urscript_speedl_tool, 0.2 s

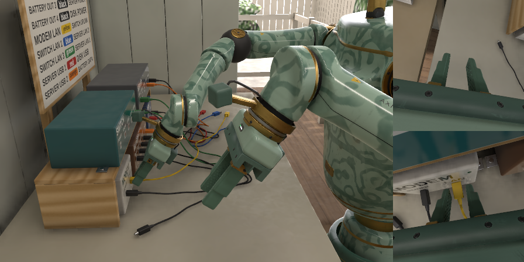R -154 457 802, -57 82 -1, -1 1 100, 27. L 15 291 462, -58 82 -2, -4 0 100, 30. Base. Camera 1324, -1 39 92, 100 2 0

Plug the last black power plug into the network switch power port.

speedl(in_tool([-0.021, -0.001, -0.094, 0.00, 0.00, 0.00]), a=5) # right
rq_move(193) # right
speedl(in_tool([0.018, 0.130, 0.128, 0.26, -0.06, -0.39]), a=5) # left
rq_move(186) # left
set_base([0.000, 0.000, 0.00])
